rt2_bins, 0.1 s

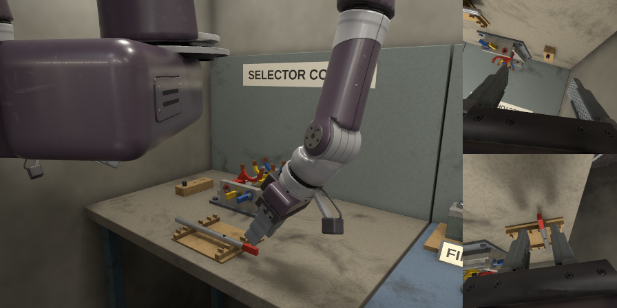R 277 -285 64, 33 46 -82, -81 58 1, 34. L 471 91 145, 54 -66 -53, 72 69 -12, 94. Camera -311 -296 345, 97 10 -22, 11 -99 -1

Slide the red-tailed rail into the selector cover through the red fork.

0 128 131 123 128 128 128 162 128 128 128 128 128 128 1
